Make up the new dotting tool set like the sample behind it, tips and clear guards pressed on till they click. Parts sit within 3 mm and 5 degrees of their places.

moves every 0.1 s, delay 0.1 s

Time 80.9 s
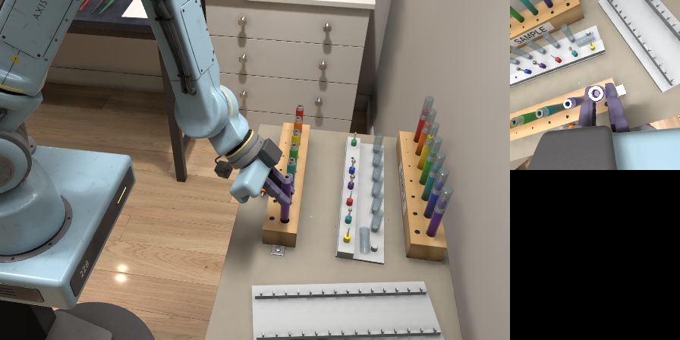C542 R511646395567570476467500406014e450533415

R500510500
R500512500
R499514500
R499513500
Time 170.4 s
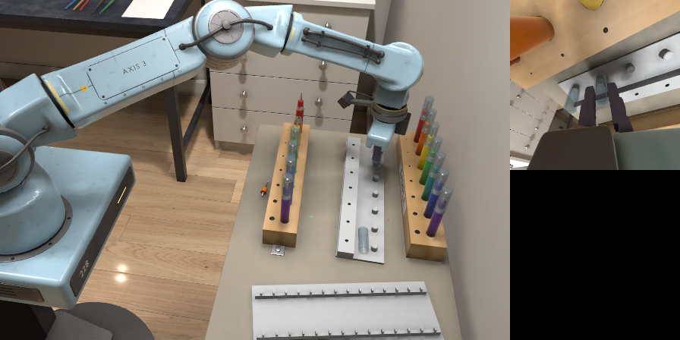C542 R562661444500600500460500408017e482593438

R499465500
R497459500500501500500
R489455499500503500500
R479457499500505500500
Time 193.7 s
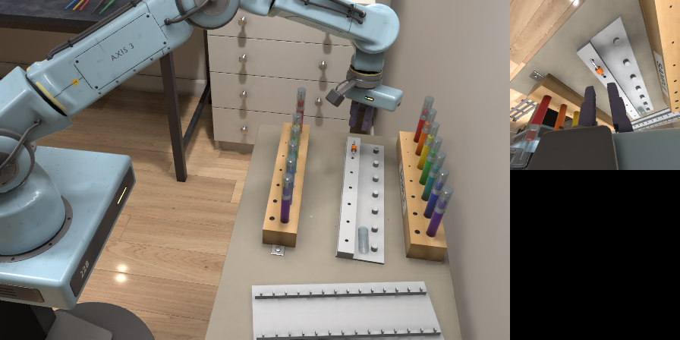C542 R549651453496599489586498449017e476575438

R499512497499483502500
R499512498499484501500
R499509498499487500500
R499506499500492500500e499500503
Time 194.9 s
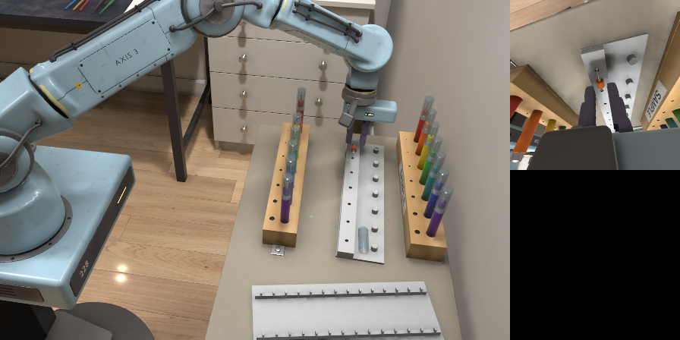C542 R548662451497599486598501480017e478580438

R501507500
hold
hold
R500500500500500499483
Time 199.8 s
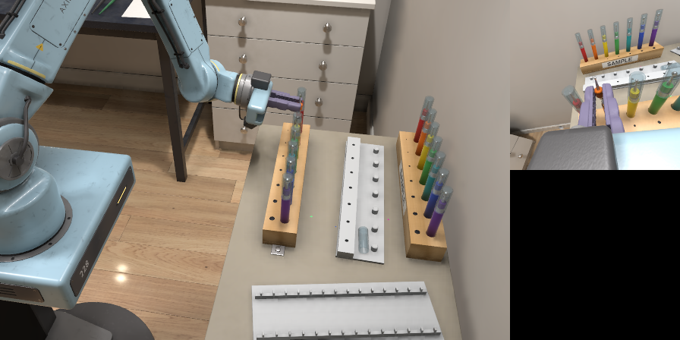C542 R520635450597514480480500402011e436555462

R500502495
R500502496
R500503499
R500505500
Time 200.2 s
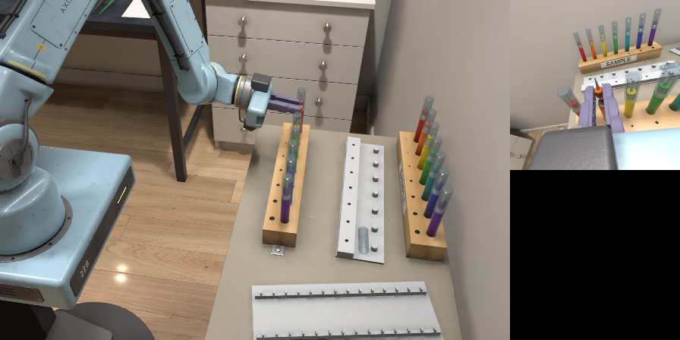C542 R520636449597514480480500402011e437555462

R500506500
R500507500
R500509500
R500508500
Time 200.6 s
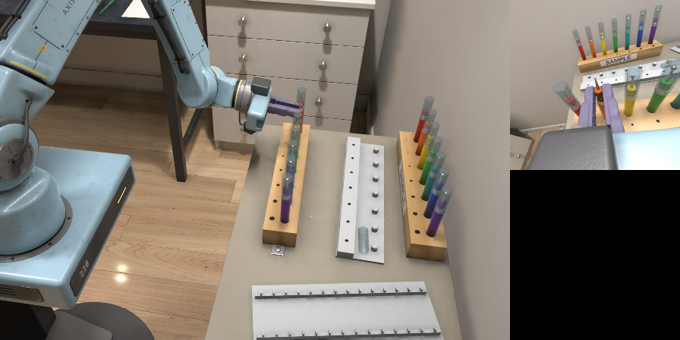C542 R520638449597514480480500402011e437557464

R499507500
hold
hold
R500502500
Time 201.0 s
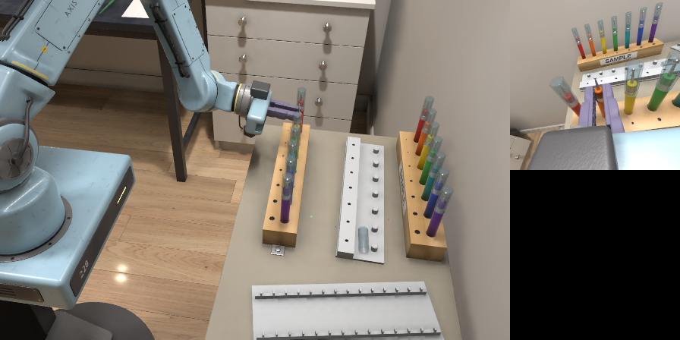C542 R519640449597513480480499402011e438559465

R500501500
R500500500
hold
hold
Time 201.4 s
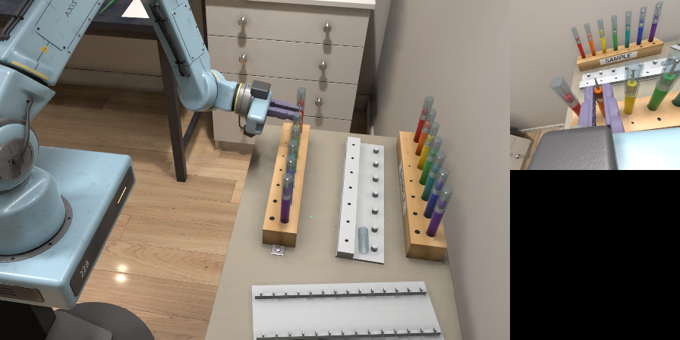C542 R519640449597514480480500402011e438559464

R500500501500500500510
R500500502500500500509
hold
hold
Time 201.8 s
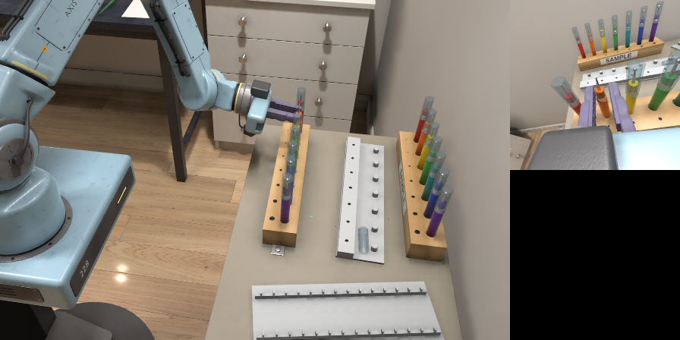C542 R519640450597514480480500402020e438559465

hold
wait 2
R492499502
R482497504
R470495506
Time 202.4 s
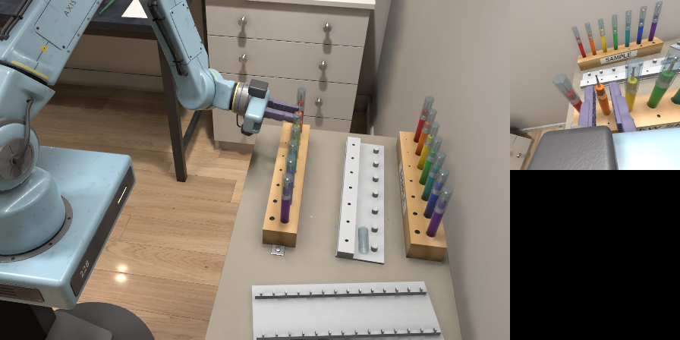C542 R516639450597514480480499402020e435558465

R466493506500499501536
R473488499501495506500
R484483491501492511500
R499482484501490514500
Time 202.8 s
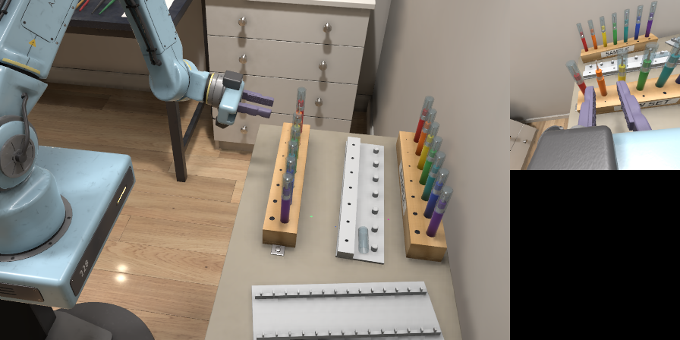C542 R504634450597522486486499401042e428547459

R511482481501489515500
R518482478501489515500
R520482476500490516500
R521483477499491516500
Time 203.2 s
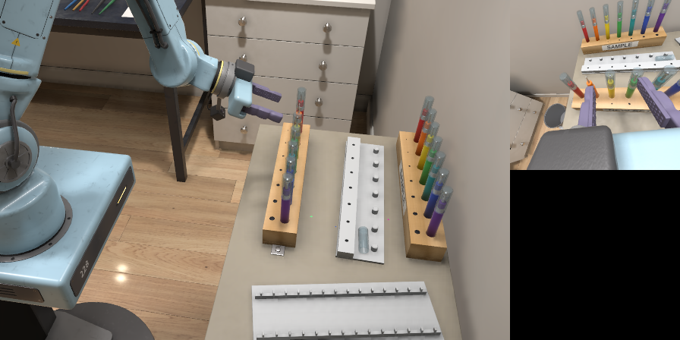C542 R509628442591542500500499400056e431534440

R522483475498492516500
R523485473497493517500
R523489472497495518500
R523494472498498519500
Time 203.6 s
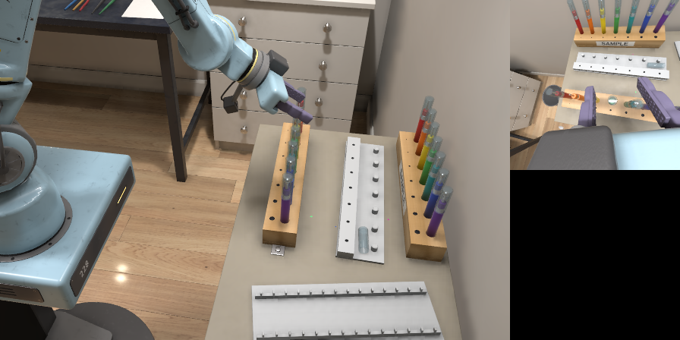C542 R519622431577563508512498401056e432525419

R523498471498500519500
R523503470497502518500
R522508470497503518500
R521511471498505518500
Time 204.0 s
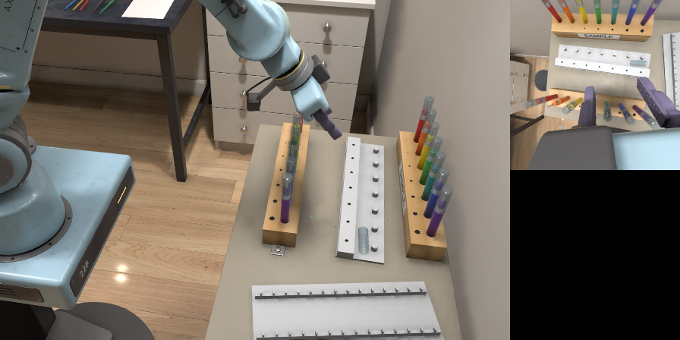C542 R529621418557582506512499401056e438525409

R521514472499507518500
R520517474500509517500
R519521474500510516500
R518526475500510516500
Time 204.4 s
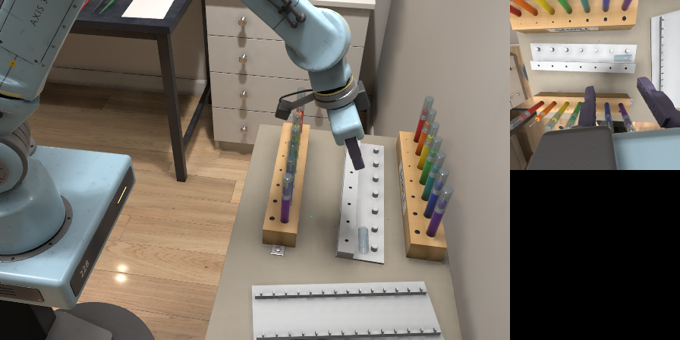C542 R539629405531595499499500400056e456535407

R518533477501509515500
R514541481501508512500
R510547485501507509500
R506546492501504506500
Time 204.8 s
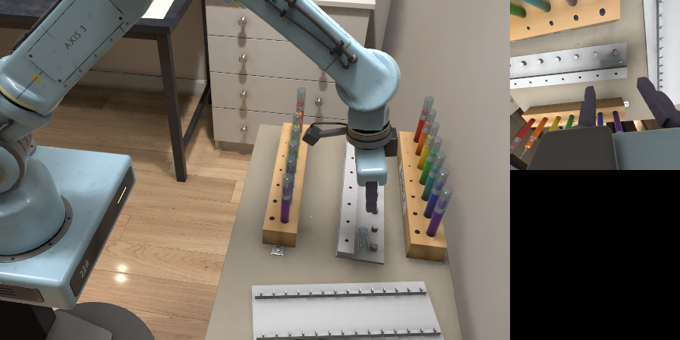C542 R545643397514599498488500401056e468546405

R503540497
R500530500
R500521500
R500510499
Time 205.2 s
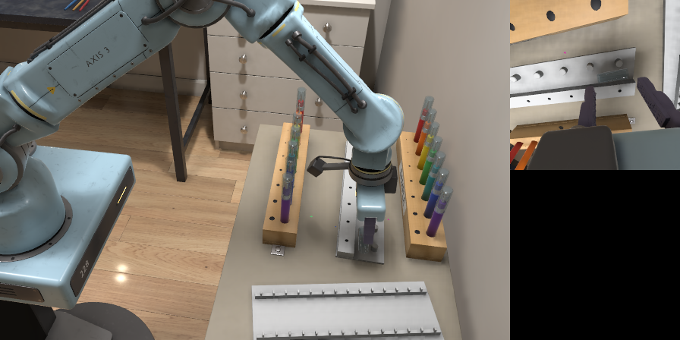C542 R546659396510599499486500401056e477557404

R500503500
hold
hold
R499503500500500503500
R499506500501500506500
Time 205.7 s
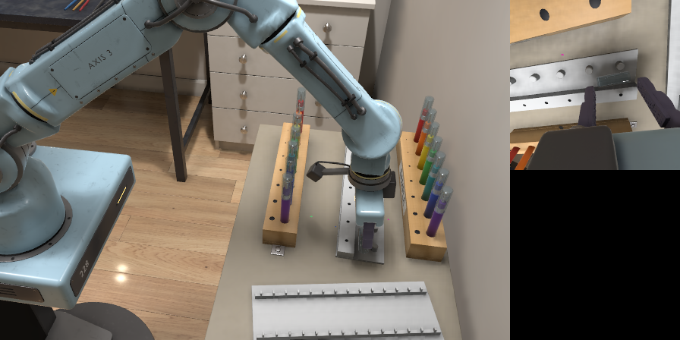C542 R546661396510599499486500401056e478559404

R500509499501501506500
R499511499501501506500
R499512500
R500511500500500502500
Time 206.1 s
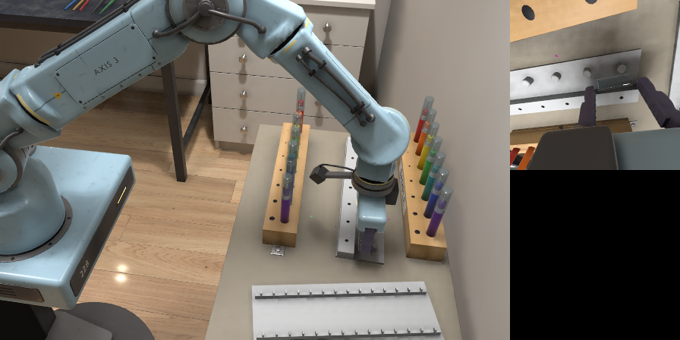C542 R546664395502600500485500401056e481563403

R500506500
R500502499
hold
R499499500500500500460
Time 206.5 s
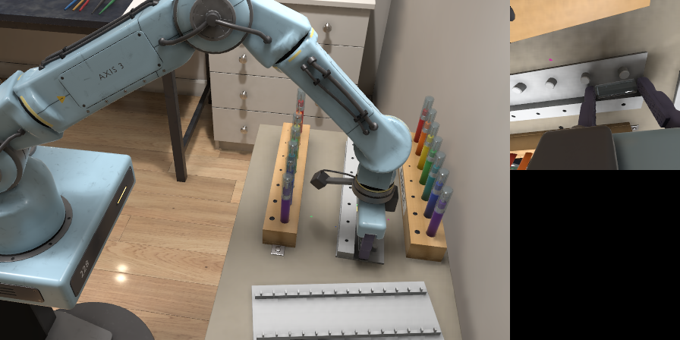C542 R546667395500600500485500401056e483566403

R500500500500500500460
R500500500500500500460
R500500500500500500490
R500500500500500500490
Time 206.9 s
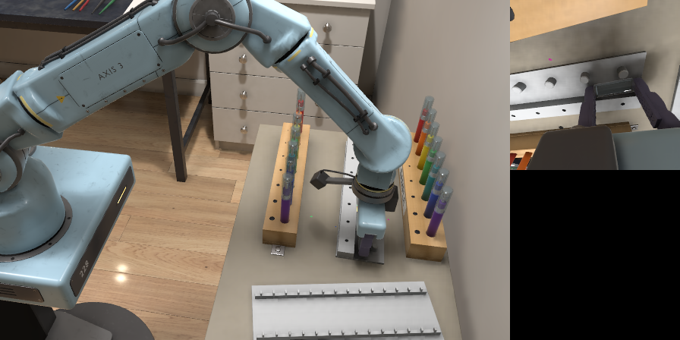C542 R546667395500600500485500401050e483565403

R500500500500500500490
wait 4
R500491500
R500481501
R499474504500500501500e492488506
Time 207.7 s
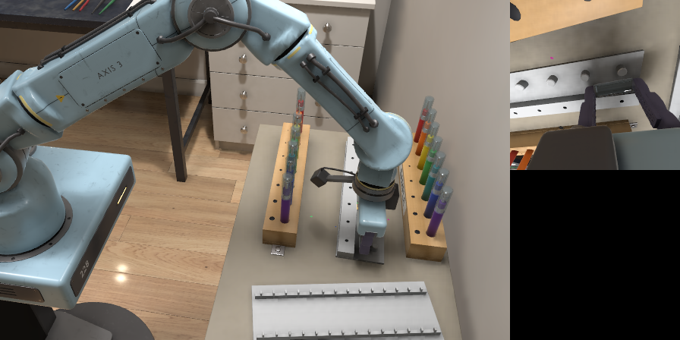C542 R546664395500600500485500401049e482565403

R498475510500501503500
R494489524501502506500
R490505534502503509500
R491511532501503509500
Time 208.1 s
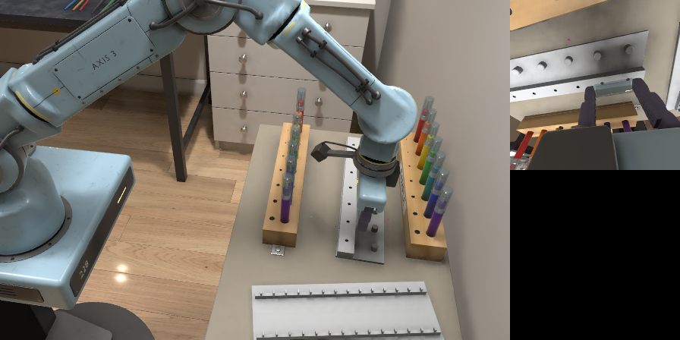C542 R543658405491600502482500402049e480562408

R494509521501502506500
R497508510
R499510503
R500509501
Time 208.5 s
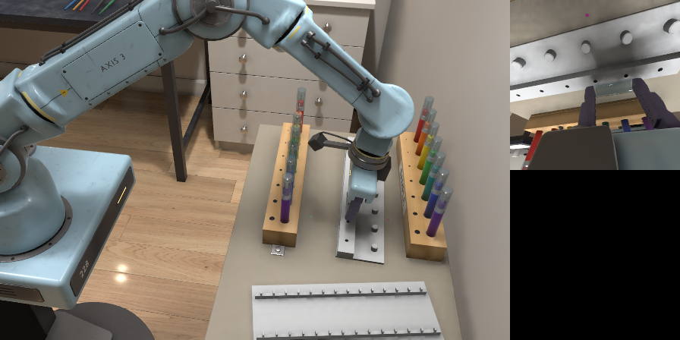C542 R541661410486599503481500402049e481565411

R500507500
hold
hold
hold
R500501501500500500510
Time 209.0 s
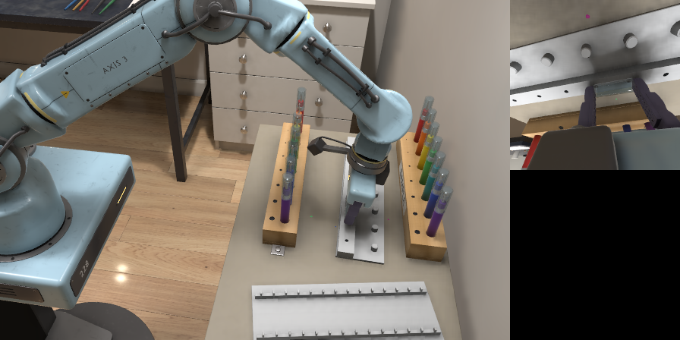C542 R541664411486599503481500402049e482567411

R500501502500500500508
hold
hold
hold
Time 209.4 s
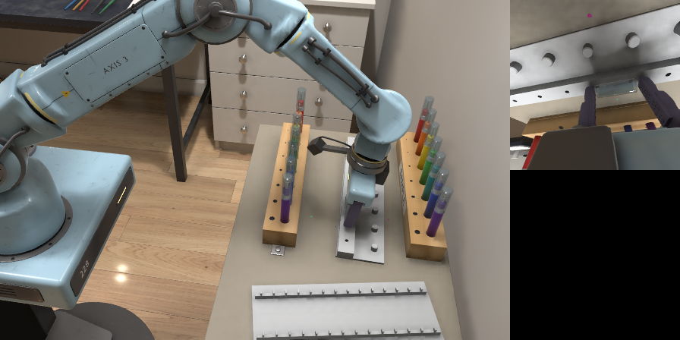C542 R541664411486599503481500402058e482567412

hold
hold
R500490500
R500480500500499500466
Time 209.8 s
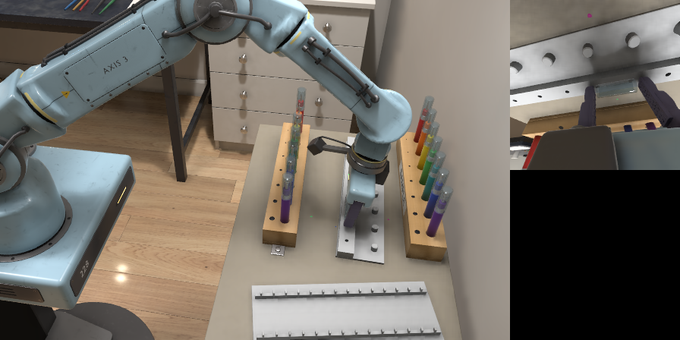C542 R541662411486599503481500402058e482566411

R500473500499495501500
R499471499499490502500
R499472498499485502500
R498477497498482502500
